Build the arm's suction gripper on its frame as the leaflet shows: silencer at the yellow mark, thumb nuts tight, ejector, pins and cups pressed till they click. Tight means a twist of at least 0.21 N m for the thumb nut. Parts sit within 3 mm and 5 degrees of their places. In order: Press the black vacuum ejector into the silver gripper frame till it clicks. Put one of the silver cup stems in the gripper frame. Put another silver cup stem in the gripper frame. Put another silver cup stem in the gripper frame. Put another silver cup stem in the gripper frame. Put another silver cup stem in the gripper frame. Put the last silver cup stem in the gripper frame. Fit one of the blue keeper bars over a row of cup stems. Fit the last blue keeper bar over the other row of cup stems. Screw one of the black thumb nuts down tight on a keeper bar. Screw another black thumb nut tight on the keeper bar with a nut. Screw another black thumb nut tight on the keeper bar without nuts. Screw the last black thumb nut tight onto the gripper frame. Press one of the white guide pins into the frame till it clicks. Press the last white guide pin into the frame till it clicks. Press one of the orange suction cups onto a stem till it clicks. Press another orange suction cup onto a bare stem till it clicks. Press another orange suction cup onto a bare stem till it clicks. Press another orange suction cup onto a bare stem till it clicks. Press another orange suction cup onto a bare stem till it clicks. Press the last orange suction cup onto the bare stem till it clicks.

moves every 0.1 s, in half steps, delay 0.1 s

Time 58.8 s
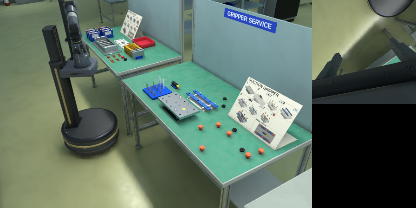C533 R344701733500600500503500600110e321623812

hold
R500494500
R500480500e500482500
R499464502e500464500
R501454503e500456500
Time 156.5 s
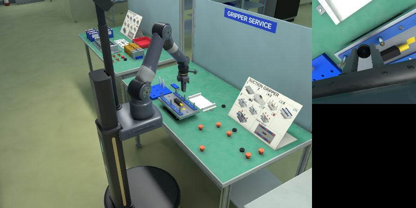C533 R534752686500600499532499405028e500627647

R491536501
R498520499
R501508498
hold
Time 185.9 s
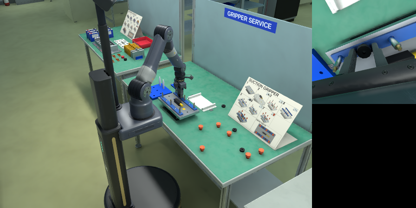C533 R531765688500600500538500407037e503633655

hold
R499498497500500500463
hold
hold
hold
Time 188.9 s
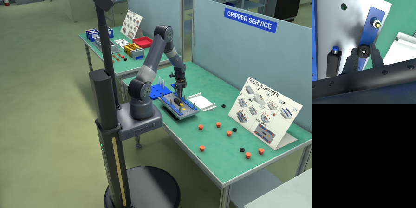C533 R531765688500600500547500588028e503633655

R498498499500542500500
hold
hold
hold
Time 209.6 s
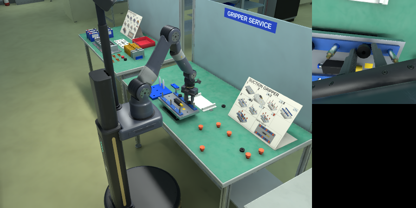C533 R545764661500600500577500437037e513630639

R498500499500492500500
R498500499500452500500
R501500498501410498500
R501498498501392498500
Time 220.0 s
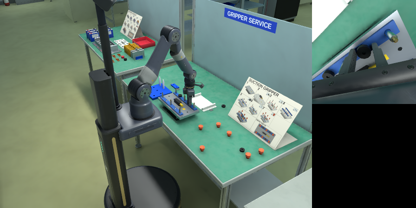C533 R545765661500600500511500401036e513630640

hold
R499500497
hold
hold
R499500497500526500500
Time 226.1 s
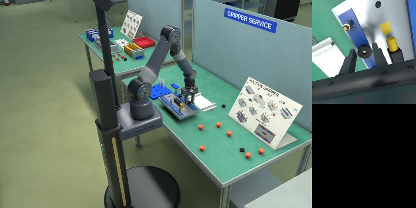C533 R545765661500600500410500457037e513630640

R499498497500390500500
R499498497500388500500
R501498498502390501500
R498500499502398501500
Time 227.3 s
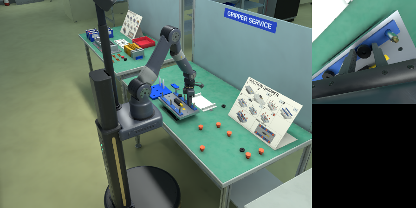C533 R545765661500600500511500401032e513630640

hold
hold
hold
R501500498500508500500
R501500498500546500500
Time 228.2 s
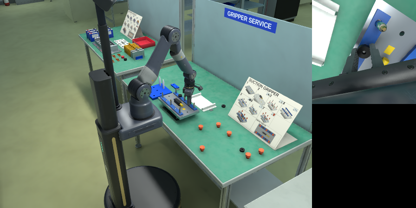C533 R545765661500600500458500409027e513630640

R501500498500606500500
R501500498500606500500
R500500500500608500500
R500500500500608500500
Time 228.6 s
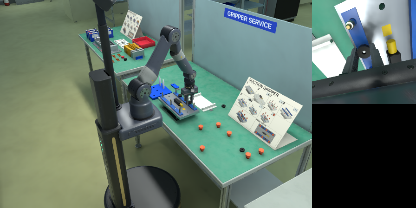C533 R545765661500600500405500468027e513630640

R501500498500608500500
R501500498500606500500
R501500498500606500500
R501500498500608500500
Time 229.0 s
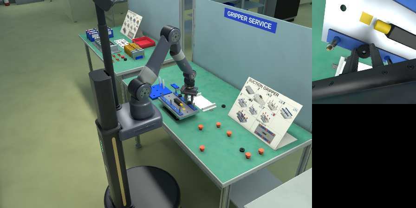C533 R545765661500600500412500547027e513630640

R503500499500606500500
R503500499500608500500
R503500499500606500500
R503500499500608500500
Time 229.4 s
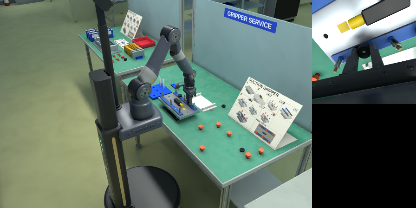C533 R545765661500600500464500593027e513630640

R503500499500608500500
R503500499500606500500
R503500499501606498500
R501500498501606498500
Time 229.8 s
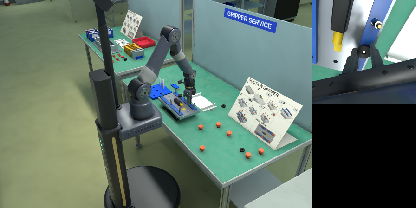C533 R545765661499600500553500585027e513631640

R501500498500608500500
R501500498500608500500
R501500498500602500500
R501500498500562500500
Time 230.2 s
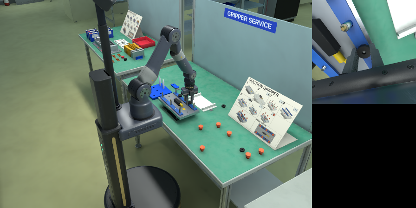C533 R545765661500600500598500520027e513630640

R501500498500524500500
hold
hold
R501500498500502500513
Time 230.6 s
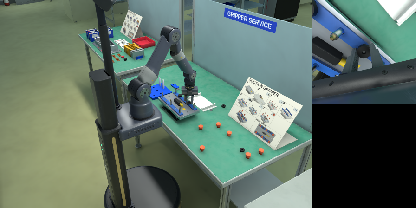C533 R545765661500600500600500493027e513630640

hold
hold
hold
hold
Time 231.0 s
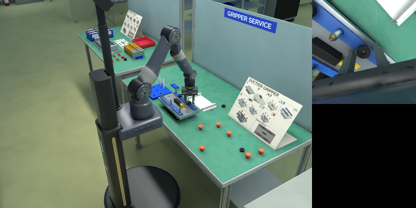C533 R545765661500600500600500492040e513631640

hold
R504468499500494500504
R515440501501484498500
R538434507501458498500
R562446511500434500500
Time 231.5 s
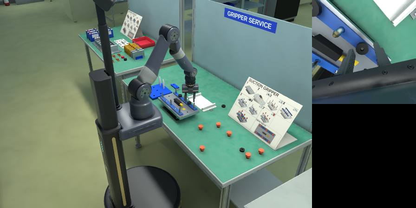C533 R546759662500600500600500498044e510627637

R578470514500420500500
R580494515500414500500
R580512515500414500500
R580520515500414500500
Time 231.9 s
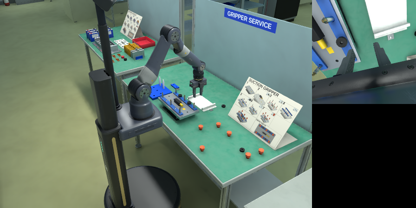C533 R562752664500600500585500552044e514629636

R581528515500412500500
R580530515501414498500
R580534515501412498500
R580534515501412498500
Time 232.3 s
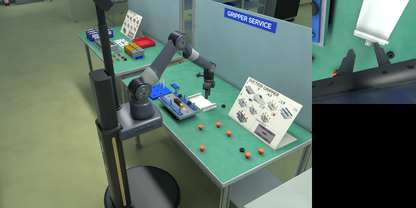C533 R580758668499600500535500594044e525641639

R580536515501414498500
R580540515501414498500
R574542513501418498500
R568542513501424498500
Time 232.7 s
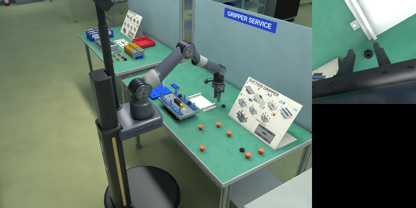C533 R596765671500600500478500598044e536657642

R548538508500446500500
R530536506500466500500
R512524502501486498500
R503514499501496498500
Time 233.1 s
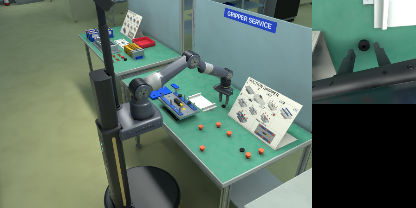C533 R609775674499600500433500574044e543673643

R499506497
hold
hold
hold
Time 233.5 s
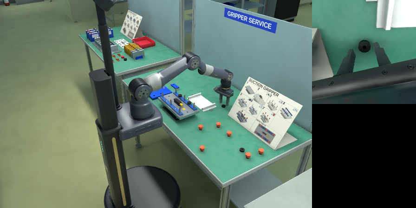C533 R609778673500600500432500573044e543674643

R500520500
R497540501
R497532501
R498508499
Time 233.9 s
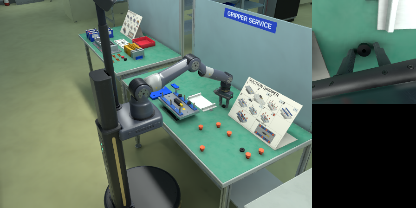C533 R609782674500600500432500573044e544678644

hold
hold
R499498497500500500460
R499498497500500500460
R498498499500500500460
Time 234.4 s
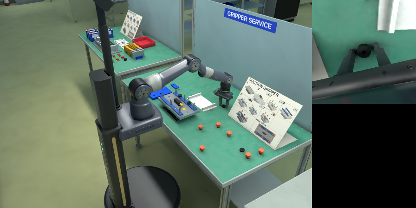C533 R609783674500600500432500573041e544679644

R498498499500500500468
hold
hold
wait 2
R494466498500496500500
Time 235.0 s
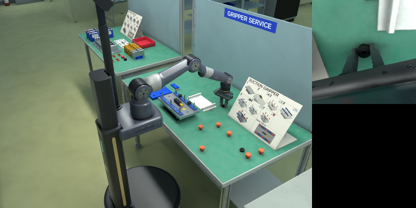C533 R609783674500600500432500573028e544679644

R484434499500488500500
R460416499501468498500
R435418499500448500500
R418428499500436500500
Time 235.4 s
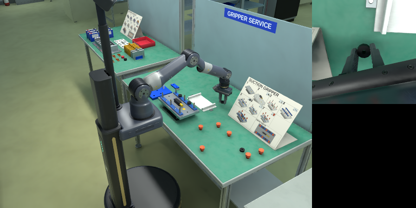C533 R605772674501600500423500564028e540666643

R410442499499426502500
R401452498499420502500
R395460498499414502500
R391468496499412502500
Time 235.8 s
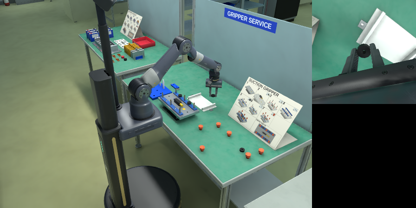C533 R586759674501600500401501515028e528645642

R391472496500412500500
R391476498500412500500
R392480499499412502500
R393482497499412502500
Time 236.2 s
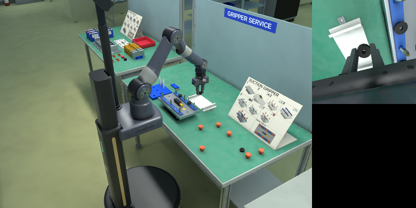C533 R562752674501600500413501450028e514631641

R391484496500410500500
R391488498500410500500
R389492498499410502500
R389496498499410502500
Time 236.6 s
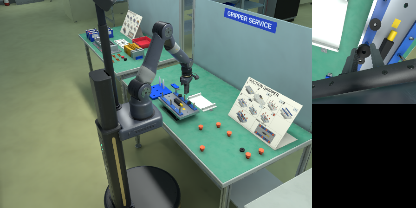C533 R538749674501600500464500407028e500623639

R393502497500412500500
R399516497500416500500
R408528498499422502500
R437538499501446503500
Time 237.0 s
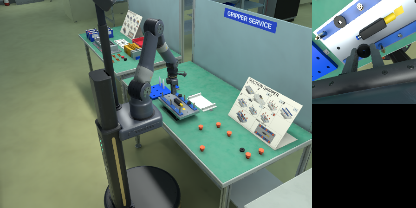C533 R515750674501600500531499405028e489618640

R465542498501470503500
R488532498
R496520499500498500500
hold
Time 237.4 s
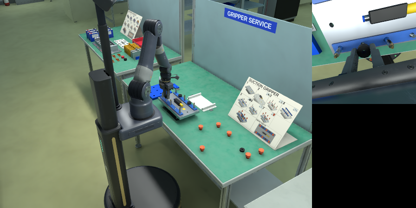C533 R505758674500600500555500417028e488621646

hold
hold
R500506500
R501510503
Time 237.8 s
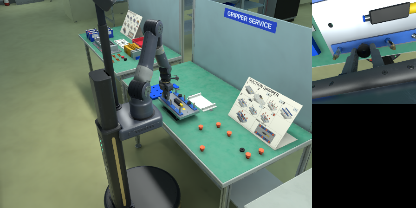C533 R505760674500600500555500417028e489622647

R501512503
R500512500
R501512498
R501510498500506500500
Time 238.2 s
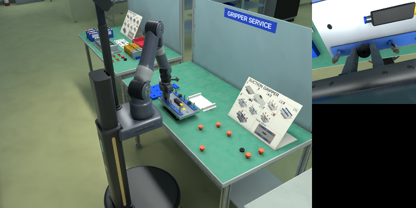C533 R505763674500600500555500417028e490624650

R501504498502542501500
R501502498503584499500
R501502498500604500500
R501502498500606500500
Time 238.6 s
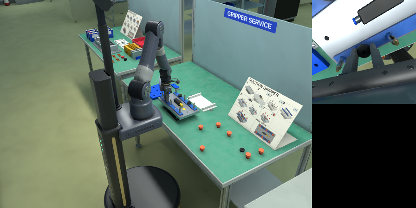C533 R505763674500600500517500401028e491625651

R501502498500604500500
R501502498500606500500
R501502498500606500500
R501502498500604500500
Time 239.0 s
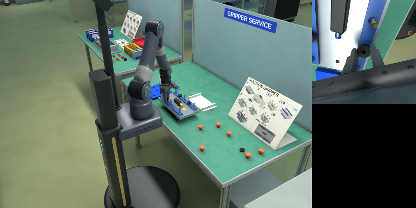C533 R505763674500600500441500419028e491625651

R501502498500604500500
R501502498500606500500
R501502498500606500500
R501502498500604500500
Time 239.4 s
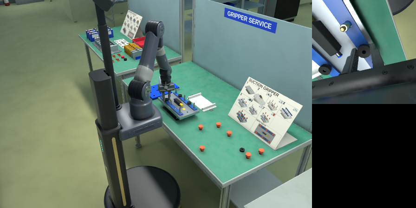C533 R505764674500600500401500484028e491625651

R501502498500606500500
R501502498500606500500
R501502498500606500500
R501502498500606500500
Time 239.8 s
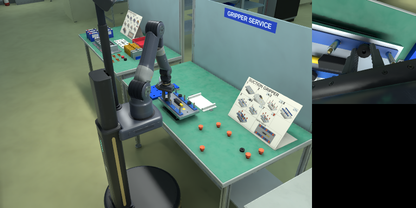C533 R505764674500600500420500559028e491625651

R501502498500606500500
R501502498500606500500
R501502498500604500500
R501502498500606500500
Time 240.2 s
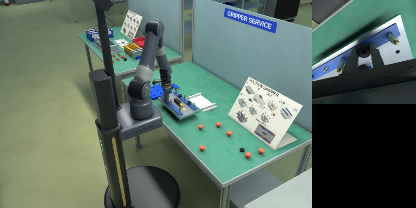C533 R505764674500600500476500597028e491625651

R501502498500606500500
R501502498500606500500
R501502498500604500500
R500502500500606500500
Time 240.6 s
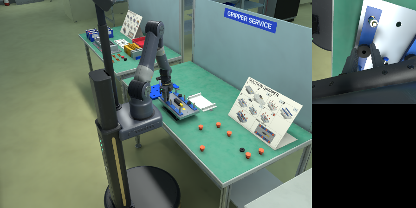C533 R505764674500600500553500585028e491625651

R500502500500606500500
R500502500500606500500
R500502500500604500500
R500502500500596500500
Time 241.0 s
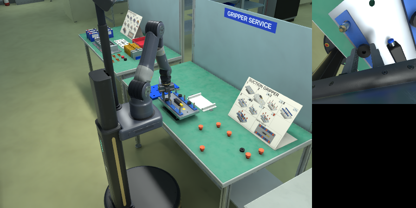C533 R505764674500600500598500522028e491625651

R501502498500562500500
hold
R500500500500504500500
hold
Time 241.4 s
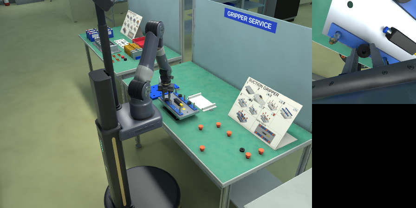C533 R505764674500600500597500476028e491625651

hold
R500502500502500501510
R500502500502500501509
R501500498
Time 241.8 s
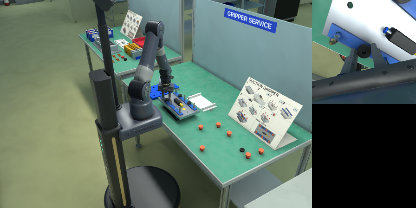C533 R505764675500600500597500476036e491625651

hold
R501498498500492500500
R499500497500454500500
R499500497500412500500
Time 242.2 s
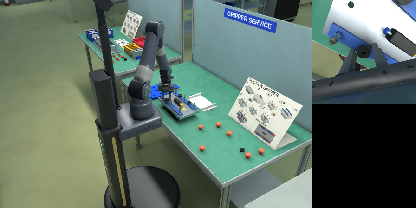C533 R505764675500600500599500483037e491625651

R501500498500392500500
R501498498500388500500
R501498498500390500500
R499500497500388500500
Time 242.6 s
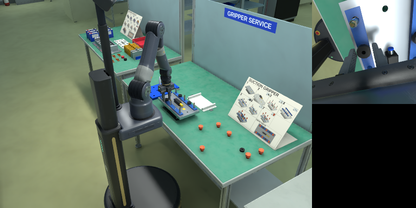C533 R505764674500600500580500559037e491625651

R501500498500390500500
R501498498500388500500
R501498498500388500500
R499500497500388500500
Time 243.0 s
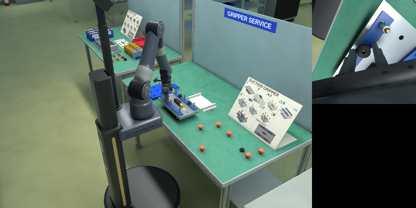C533 R505764674500600500519500598037e491625651

R499500497500388500500
R500500500500388500500
R500498500500388500500
R501498498500388500500
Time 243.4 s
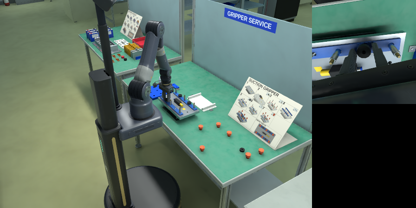C533 R505764675500600500431500572037e491625651

R501500498500390500500
R501500498500390500500
R499498497500390500500
R499498497500386500500
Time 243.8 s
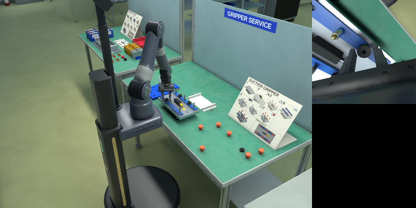C533 R505764675500600500400500507037e491625651

R501500498500390500500
R501500498500390500500
R501500498500390500500
R501498498500386500500
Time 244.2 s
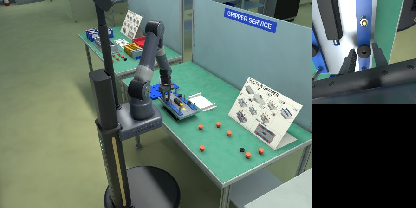C533 R505764674500600500437500422037e491625651

R501498498500388500500
R501498498500396500500
R499500497500434500500
R498500499502478501500
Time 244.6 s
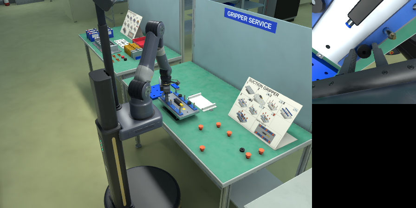C533 R505764674500600500505500400037e491625651

hold
R501498498
R501498498500500500463
hold
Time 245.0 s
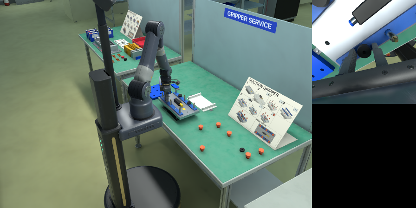C533 R505764675500600500514500401037e491625651

R501500498
hold
R501500498500508500500
R501500498500548500500
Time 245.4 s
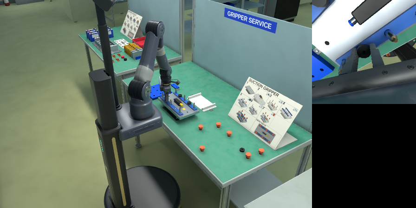C533 R505764674500600500514500401028e491625651

R501500498500590500500
R501500498500606500500
R501500498500612500500
R501500498500614500500
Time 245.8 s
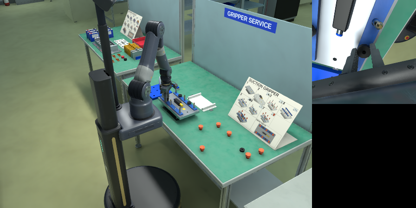C533 R505764674500600500451500413028e491625651

R501500498500612500500
R501500498500610500500
R501500498500612500500
R501500498500610500500
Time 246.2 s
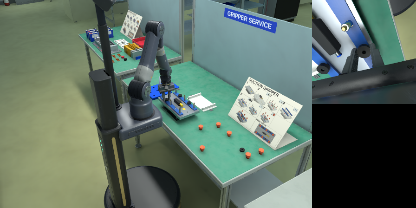C533 R505764674500600500402500480028e491625651

R501500498500612500500
R501500498500612500500
R501500498500612500500
R501500498500612500500
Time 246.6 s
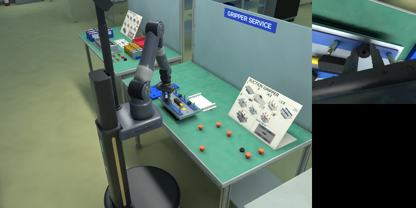C533 R505764674500600500420500560028e491625651

R501500498500612500500
R501500498500612500500
R501500498500612500500
R501500498500610500500
